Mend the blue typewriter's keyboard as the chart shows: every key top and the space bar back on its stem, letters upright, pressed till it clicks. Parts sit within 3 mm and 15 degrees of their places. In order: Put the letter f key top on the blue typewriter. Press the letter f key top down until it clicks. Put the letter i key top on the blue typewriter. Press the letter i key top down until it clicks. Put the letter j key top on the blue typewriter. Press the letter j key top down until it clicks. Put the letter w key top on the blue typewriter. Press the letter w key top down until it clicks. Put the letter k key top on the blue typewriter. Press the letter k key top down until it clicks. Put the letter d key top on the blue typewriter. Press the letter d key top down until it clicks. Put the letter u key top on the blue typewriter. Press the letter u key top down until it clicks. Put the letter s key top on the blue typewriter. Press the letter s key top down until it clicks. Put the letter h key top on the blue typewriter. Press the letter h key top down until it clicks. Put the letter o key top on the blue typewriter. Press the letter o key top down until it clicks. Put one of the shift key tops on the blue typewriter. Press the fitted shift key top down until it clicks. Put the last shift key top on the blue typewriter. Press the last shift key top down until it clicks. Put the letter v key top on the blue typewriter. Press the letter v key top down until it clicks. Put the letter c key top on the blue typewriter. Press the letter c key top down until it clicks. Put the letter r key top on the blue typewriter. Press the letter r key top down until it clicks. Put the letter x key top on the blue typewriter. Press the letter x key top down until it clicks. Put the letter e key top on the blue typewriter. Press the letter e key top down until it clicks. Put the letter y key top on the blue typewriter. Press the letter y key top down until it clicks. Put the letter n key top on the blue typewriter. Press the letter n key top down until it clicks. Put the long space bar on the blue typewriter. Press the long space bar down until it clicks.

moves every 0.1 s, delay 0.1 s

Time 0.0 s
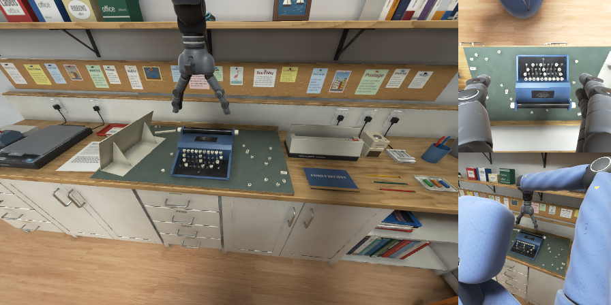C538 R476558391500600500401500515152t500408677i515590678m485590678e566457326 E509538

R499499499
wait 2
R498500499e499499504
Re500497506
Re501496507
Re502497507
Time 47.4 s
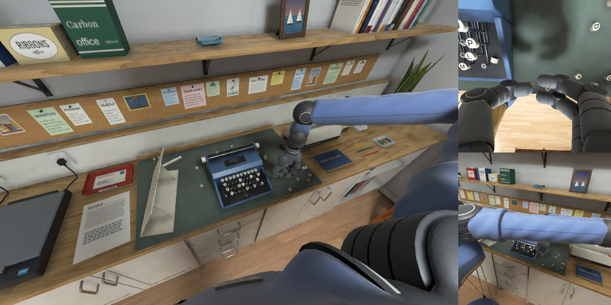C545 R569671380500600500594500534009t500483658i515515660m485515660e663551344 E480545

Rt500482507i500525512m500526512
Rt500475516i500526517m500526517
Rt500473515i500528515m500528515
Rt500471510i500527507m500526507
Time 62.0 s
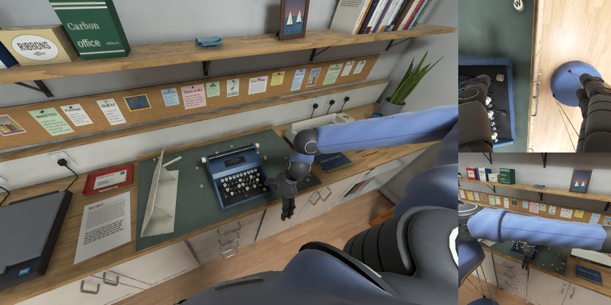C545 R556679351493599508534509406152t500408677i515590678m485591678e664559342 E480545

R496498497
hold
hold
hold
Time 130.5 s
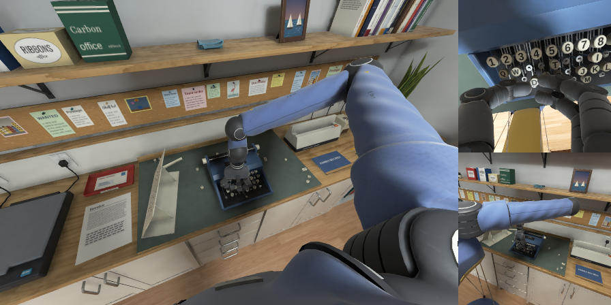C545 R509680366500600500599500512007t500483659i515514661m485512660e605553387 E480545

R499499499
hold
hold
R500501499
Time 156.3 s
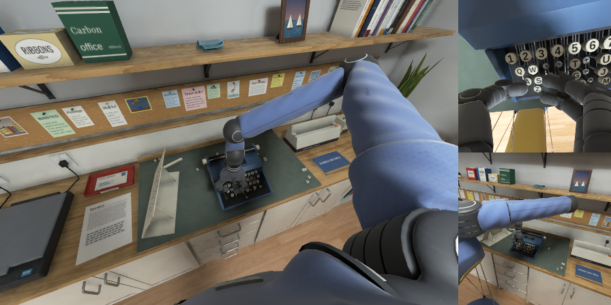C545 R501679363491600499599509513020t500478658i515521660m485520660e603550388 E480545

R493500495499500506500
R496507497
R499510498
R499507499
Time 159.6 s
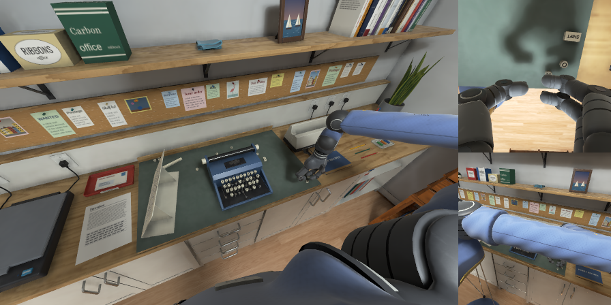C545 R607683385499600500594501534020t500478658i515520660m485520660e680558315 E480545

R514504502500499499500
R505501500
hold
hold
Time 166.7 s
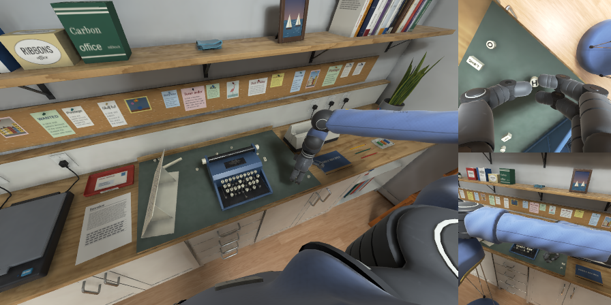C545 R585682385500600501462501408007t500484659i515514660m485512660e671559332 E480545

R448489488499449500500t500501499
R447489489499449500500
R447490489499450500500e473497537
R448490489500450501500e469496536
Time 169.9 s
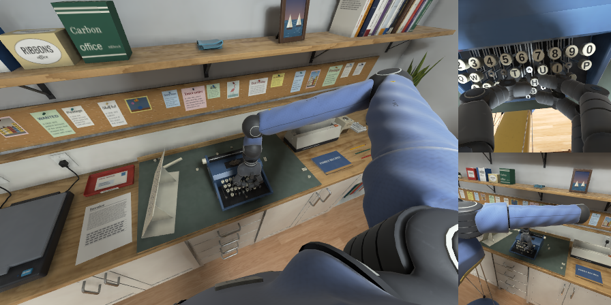C545 R523681372500600500598500519010t500482658i515516659m485514660e622557379 E480545

Rt500494500
Ri500505501
Ri500504501m500502500
Rt500498501
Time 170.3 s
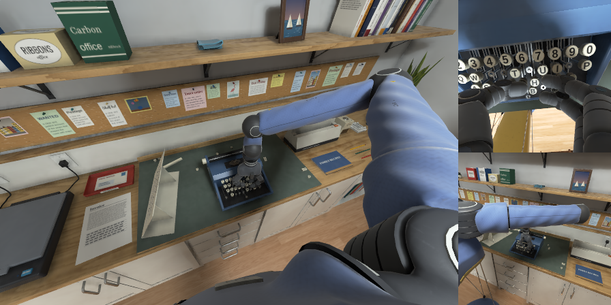C545 R523681372500600500598500519020t500477658i515521659m485519660e622557379 E480545

R497497497499500502500t500501500
R493493494499500507500t500501500i500502501
R490491492498500510500t500502500i500500501
R491494492499500509500i500497500
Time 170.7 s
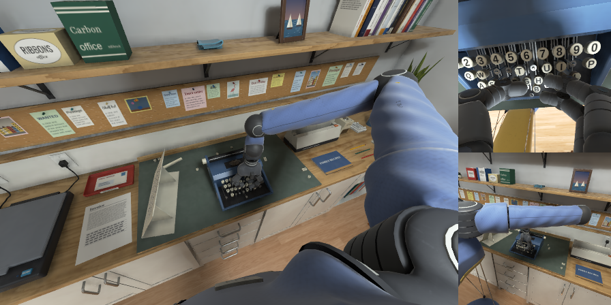C545 R521680370494600499598506519022t500477658i515523660m485520660e626557377 E480545

R493500494499500506500
R496507497
R497509499
R499507499500500501500
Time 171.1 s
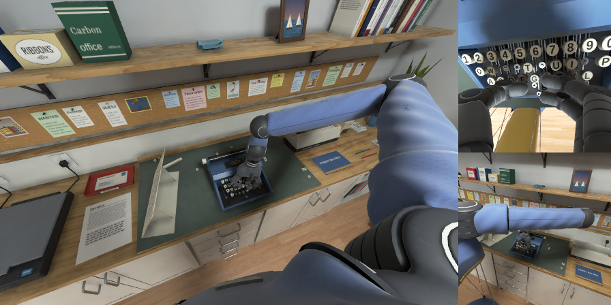C545 R519681369487599498597513518019t500478658i515520658m485520660e630560374 E480545

R499506499
hold
Ri500502505
Ri500503506
hold
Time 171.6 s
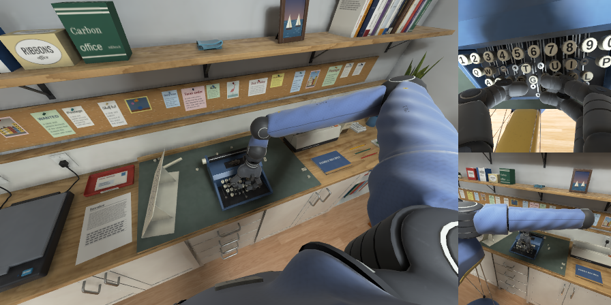C545 R519681369487599498597513518018t500478659i515518657m485520660e631560374 E480545

R498501498i500504507
R498495498i500504507
R498490498499499498500i500504507
R498486498501499492500i500504505e478487515
R503484500502502489500i500501501
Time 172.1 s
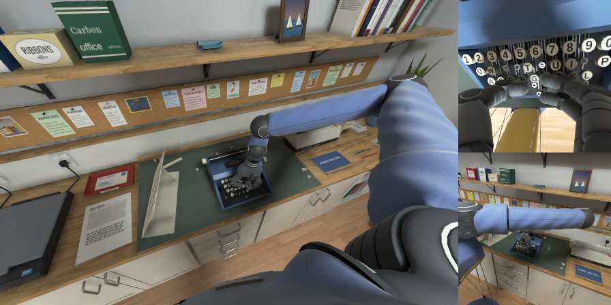C545 R519679369489599498598511519020t500478659i515522664m485520660e627557376 E480545

R517487504501505491500i500498497
R535493508500509494500i500498496
R552498511500513497500e546498469
R561501514500516499500i500499498e556501459
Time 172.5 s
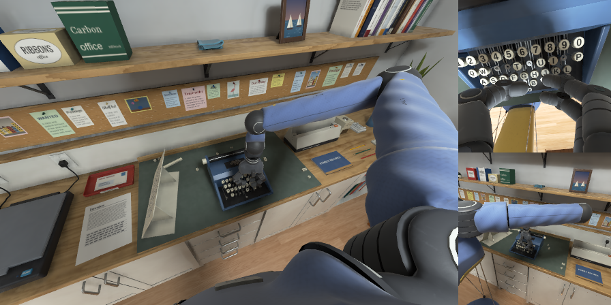C545 R527675371499600500599501512020t500478658i515521662m485520660e629554376 E480545

R562502515500516500500e557503454
R561502515501516500500e552502453
R561504515501516499500e548503452
R562505515500516499500e543505452
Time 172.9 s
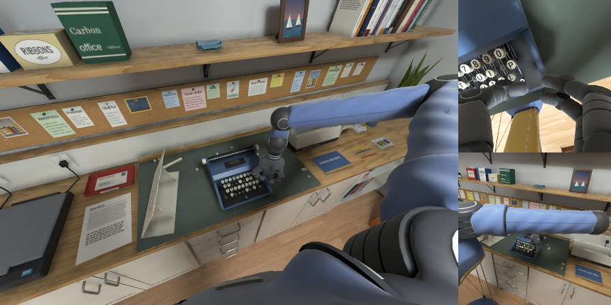C545 R551677378499600500599501489019t500478659i515520660m485520660e650555357 E480545

R562505515500516499500e539505453
R563505515501517499500e535504454
R563505515501517499500
R561505515501516499500
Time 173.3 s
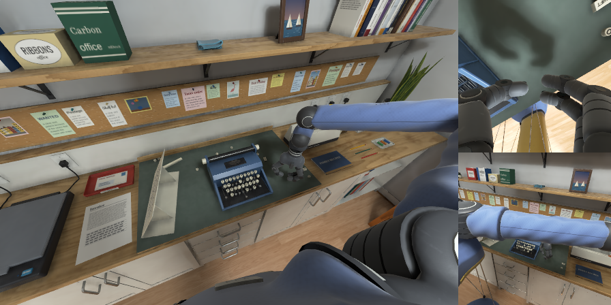C545 R581679386500600500593500463019t500478659i515520660m485520660e670556334 E480545

R561505515500516499500
R556505514501515499500
R549504512501513499500
R538504509501510500500
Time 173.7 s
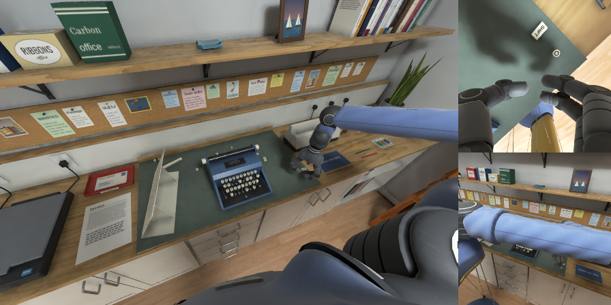C545 R606682392500600500582500443019t500478659i515520660m485520660e677558320 E480545

R524505506501506500500
R514505503500503499500
R505502500500501499500
hold
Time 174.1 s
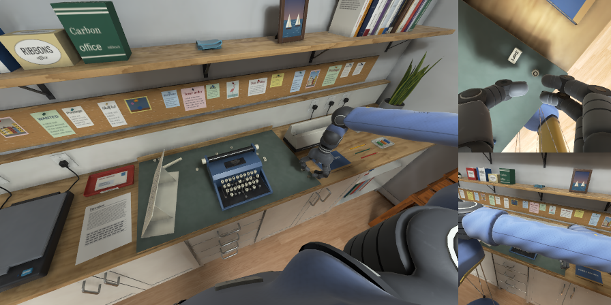C545 R615684395499600500577500437019t500478659i515520660m485520660e679558318 E480545

hold
hold
R499494499500508500500
R500490500500517500500
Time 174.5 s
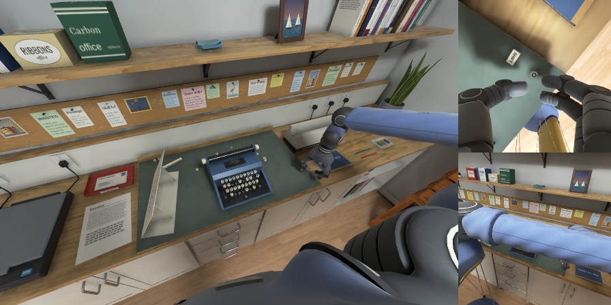C545 R615685395500600500577500436019t500478659i515520660m485520660e679558317 E480545

R500491500500529500500
R500495500500540499500
R500498500500547499500
R500499501500549500500
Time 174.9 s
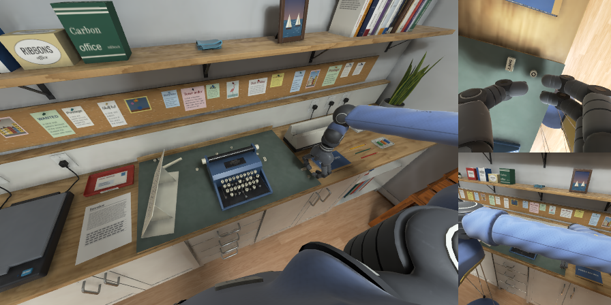C545 R616682395500600500539500408019t500478659i515520660m485520660e679558317 E480545

R501499500500550500500
R501499500500550500500
R500499500500550500500
R500499500500550500500
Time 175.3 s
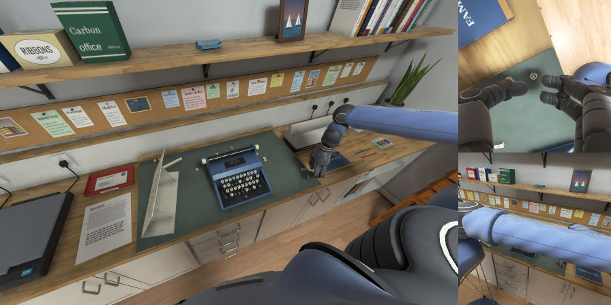C545 R616682396500600500468500405019t500478659i515520660m485520660e679558317 E480545

R500499500500549500500
R500499501500549500500
R500499500500550500500
R501498500500550500500
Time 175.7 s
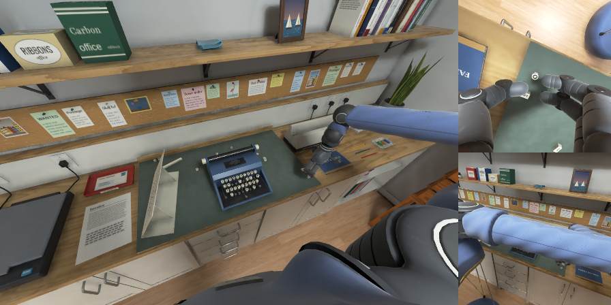C545 R617683397500600500413500450019t500478659i515520660m485520660e679559317 E480545

R501498500500550500500
R500499500500550500500
R500499500500547500500
R500499500500540500500
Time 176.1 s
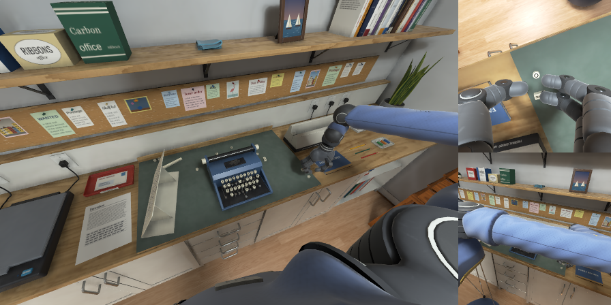C545 R617683397500600500402500520019t500478659i515520660m485520660e679559317 E480545

R500500500500531500500
R500503500500522500500e499499503
R500503499500514500500
hold
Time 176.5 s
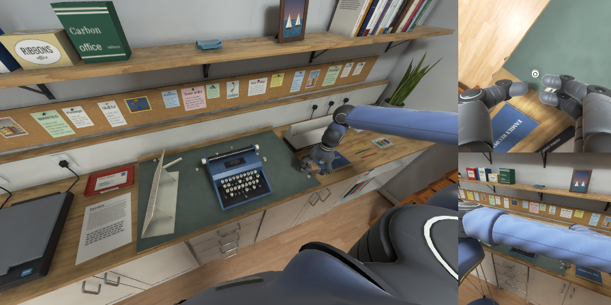C545 R617685398500600500419500558019t500478659i515520660m485520660e678559318 E480545

hold
hold
R498503496500489500500
R496508493500479500500
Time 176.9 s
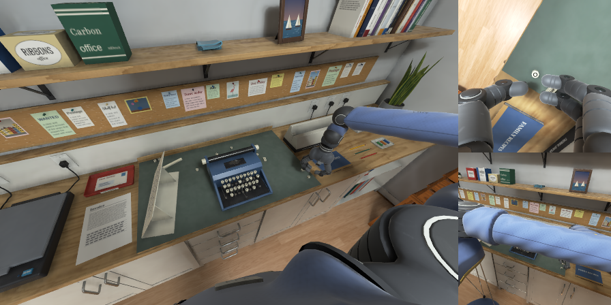C545 R617685397500600500419500559019t500478659i515520660m485520660e678559318 E480545

R494511492500475500500
R494511493500476500500
R497513495500484500500
R499515497
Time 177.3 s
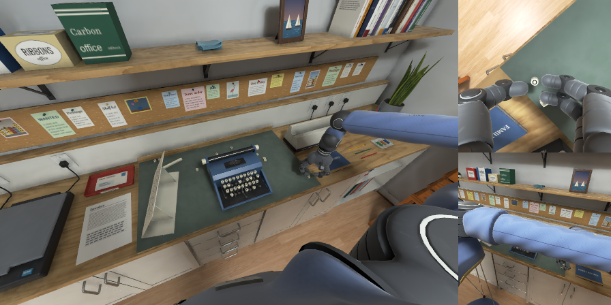C545 R616690395500600500404500529019t500478659i515520660m485520660e678560319 E480545

R499512499
R500507499
R500502499
hold
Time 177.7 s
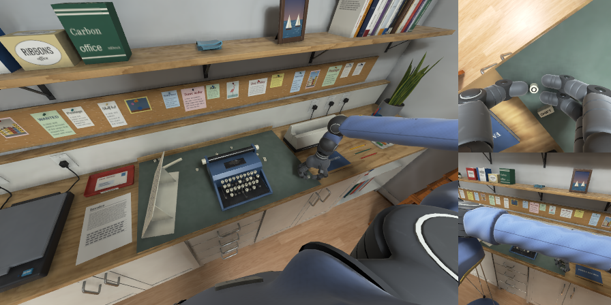C545 R616695395500600500404500527019t500478659i515520660m485520660e677561320 E480545

hold
Rt500504500i500496500m500496500
R499499498t500505500i500495500
Rm500495500
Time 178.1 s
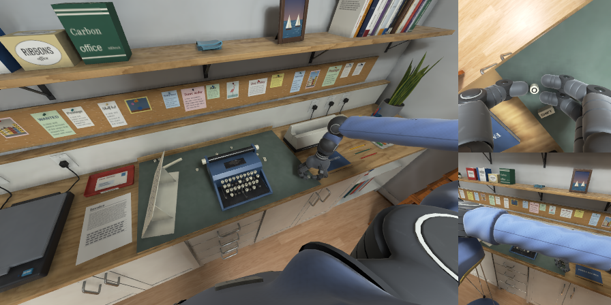C545 R616696394500600500404500527014t500481659i515517660m485517660e677561320 E480545

R499498498t500504500i500496500m500496500
Rt500500499i500499500m500499500
Rt500502499i500498499m500498499
Rt500499500m500499500
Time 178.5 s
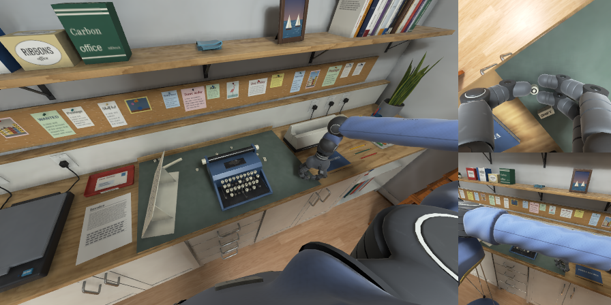C545 R616696394500600500404500527009t500483658i515514660m485515660e677561320 E480545

Rt500502499i500498499m500498499
hold
Ri500498500m500498499
hold
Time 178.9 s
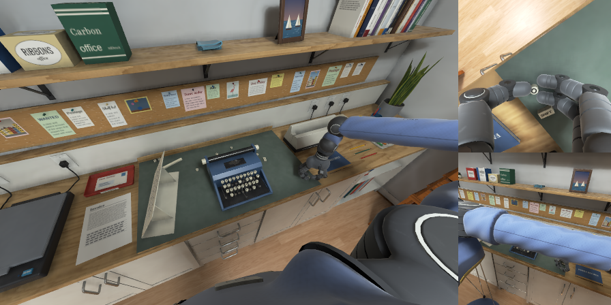C545 R616696394500600500404500527008t500484658i515512659m485514660e677561320 E480545

Rt500502499m500497499
hold
hold
Rt500503499
hold
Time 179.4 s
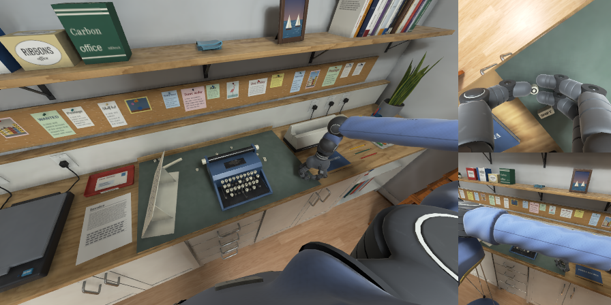C545 R616696394500600500404500527007t500484658i515512659m485514660e677561320 E480545

hold
Ri500499500m500496499
hold
hold
hold
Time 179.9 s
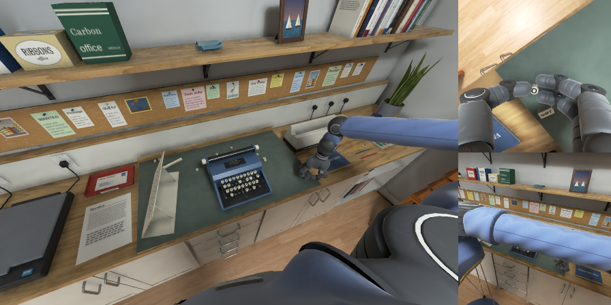C545 R616695394500600500404500527006t500484658i515511659m485514660e677561320 E480545

R499496499
R499491499t500502499
R499485499i500501500m500497498
R500481499t500501500
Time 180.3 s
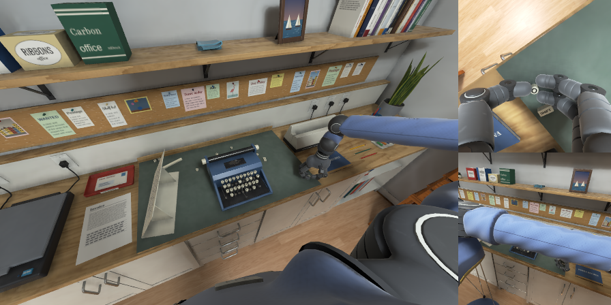C545 R615693394500600500404500527006t500484658i515511659m485514661e678560319 E480545

R500481498
R499484498
R499490499
R499495500
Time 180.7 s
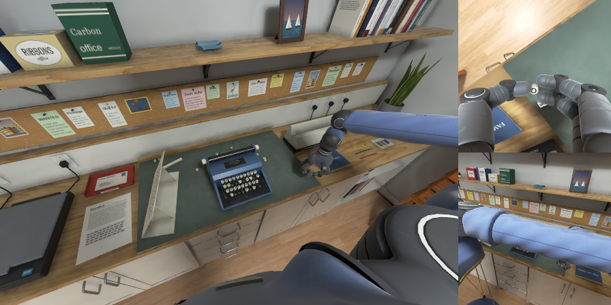C545 R616687394500600500404500527007t500484659i515512659m485514660e679559317 E480545

hold
Rt500502499
R497498498
R484495496
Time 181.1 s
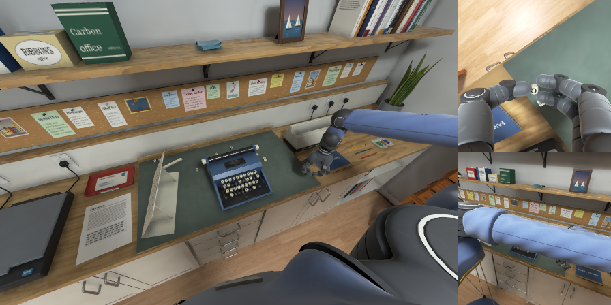C545 R615687394500600500404500527007t500484659i515512659m485514660e679559318 E480545

R469492494
R452489492500496500500
R442486491500491500500
R436484490500482500500e481501535
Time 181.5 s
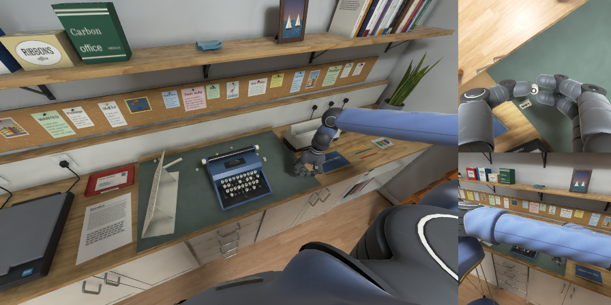C545 R597683392500600500402500521007t500484659i515512659m485514660e674561326 E480545

R436484489500474500500
R434483490500470500500
R434484489499470500500
R436484489499471500500
